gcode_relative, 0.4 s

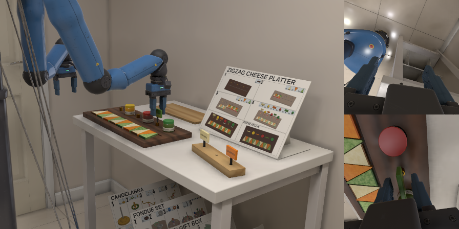R 516 -38 83, 0 0 -100, 99 17 0, 36. L 252 461 92, 0 0 -100, 94 34 0, 85. Base. Camera -188 -1522 520, 45 86 -26, 89 -46 2

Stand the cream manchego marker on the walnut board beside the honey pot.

T1 G91 G1 X0.2 Y-0.1 Z12.5
